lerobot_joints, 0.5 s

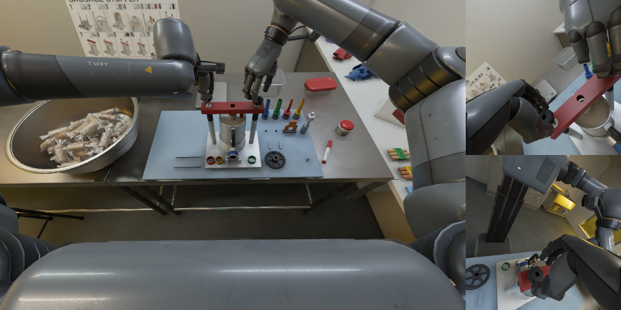R joints 81 46 -62 74 126 -98 -85, 569 -90 301, 0 0 -100, -71 70 0, 47, tips 17 15 124, 26 79 125, 6 78 124, -13 40 67. L joints 85 67 -83 124 57 -66 78, 573 81 292, -1 0 -100, -99 13 0, 27, tips 17 -23 123, 25 -66 125, 6 -67 124, -14 -42 56. Torso joints 773. Base. Head 0 58. Camera 118 0 653, 52 0 -85, -1 -100 0
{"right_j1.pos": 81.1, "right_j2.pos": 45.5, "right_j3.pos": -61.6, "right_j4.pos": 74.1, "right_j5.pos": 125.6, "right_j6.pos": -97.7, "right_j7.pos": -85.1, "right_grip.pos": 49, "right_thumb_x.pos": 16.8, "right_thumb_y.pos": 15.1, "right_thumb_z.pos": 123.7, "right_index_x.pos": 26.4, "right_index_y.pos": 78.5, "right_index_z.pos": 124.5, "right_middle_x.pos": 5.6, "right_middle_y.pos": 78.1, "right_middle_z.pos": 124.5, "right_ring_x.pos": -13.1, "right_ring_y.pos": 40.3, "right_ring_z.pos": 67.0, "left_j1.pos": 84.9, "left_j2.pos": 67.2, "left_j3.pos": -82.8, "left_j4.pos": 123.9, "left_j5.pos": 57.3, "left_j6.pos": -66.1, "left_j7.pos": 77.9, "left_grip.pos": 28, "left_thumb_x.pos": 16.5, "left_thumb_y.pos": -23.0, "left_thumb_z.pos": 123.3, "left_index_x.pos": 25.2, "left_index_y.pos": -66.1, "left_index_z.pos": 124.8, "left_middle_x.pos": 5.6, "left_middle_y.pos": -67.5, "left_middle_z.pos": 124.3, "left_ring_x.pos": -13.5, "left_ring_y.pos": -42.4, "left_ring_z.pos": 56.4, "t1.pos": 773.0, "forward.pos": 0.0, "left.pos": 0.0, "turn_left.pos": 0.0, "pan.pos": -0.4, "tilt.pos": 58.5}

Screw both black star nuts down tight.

{"right_j1.pos": 81.1, "right_j2.pos": 45.5, "right_j3.pos": -61.6, "right_j4.pos": 74.1, "right_j5.pos": 125.6, "right_j6.pos": -97.7, "right_j7.pos": -85.2, "right_grip.pos": 49, "right_thumb_x.pos": 16.8, "right_thumb_y.pos": 14.5, "right_thumb_z.pos": 123.6, "right_index_x.pos": 26.4, "right_index_y.pos": 78.7, "right_index_z.pos": 124.6, "right_middle_x.pos": 5.6, "right_middle_y.pos": 77.7, "right_middle_z.pos": 124.5, "right_ring_x.pos": -13.1, "right_ring_y.pos": 40.3, "right_ring_z.pos": 67.1, "left_j1.pos": 85.4, "left_j2.pos": 67.5, "left_j3.pos": -82.2, "left_j4.pos": 124.1, "left_j5.pos": 58.3, "left_j6.pos": -66.5, "left_j7.pos": 77.5, "left_grip.pos": 13, "left_thumb_x.pos": 18.2, "left_thumb_y.pos": -40.8, "left_thumb_z.pos": 118.7, "left_index_x.pos": 24.3, "left_index_y.pos": -56.6, "left_index_z.pos": 122.9, "left_middle_x.pos": 5.6, "left_middle_y.pos": -60.1, "left_middle_z.pos": 121.5, "left_ring_x.pos": -13.3, "left_ring_y.pos": -41.6, "left_ring_z.pos": 56.9, "t1.pos": 773.1, "forward.pos": 0.1, "left.pos": 0.0, "turn_left.pos": 0.0, "pan.pos": -0.5, "tilt.pos": 58.4}
